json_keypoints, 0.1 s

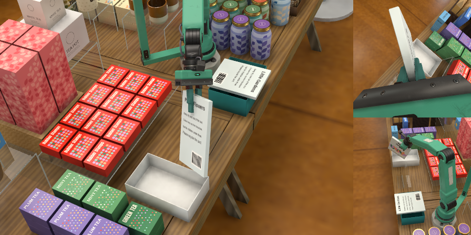R 529 -198 292, 61 -23 -76, 7 -94 33, 14. Camera 1550 -502 1350, -68 16 -72, 30 95 -7
{"arm": {"points": [456.6, -170.8, 383.6, 528.2, -182.1, 286.5, 530.4, -213.9, 297.7]}}

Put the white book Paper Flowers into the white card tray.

{"arm": {"points": [454.5, -197.3, 374.2, 523.2, -219.5, 277.8, 528.1, -236.4, 287.3]}}
